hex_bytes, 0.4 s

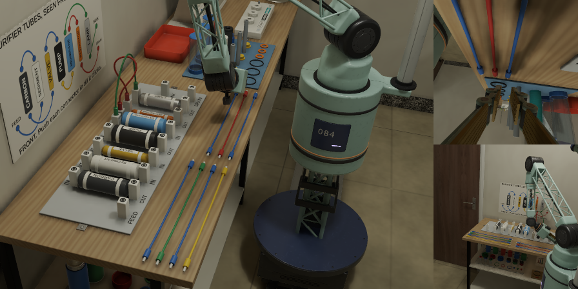R 126 1008 1780, 22 50 84, -97 0 26, 24. Base. Camera 1075, 3 59 81, 100 -5 0

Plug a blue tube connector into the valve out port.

98E8028CE800800800DDB800800800
